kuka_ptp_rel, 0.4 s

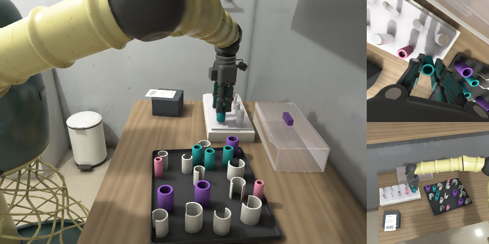R joints 114 27 62 96 111 72 -121, 769 -38 122, -1 0 -100, 3 -100 -1, 26. Torso joints 556. Base. Camera 488 -894 526, 15 87 -47, 99 -17 0

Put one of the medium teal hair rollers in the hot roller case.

PTP_REL {A1 -0.61, A2 -0.17, A3 -0.38, A4 0.11, A5 -0.65, A6 -0.74, A7 0.33}
GRIP(41.6)
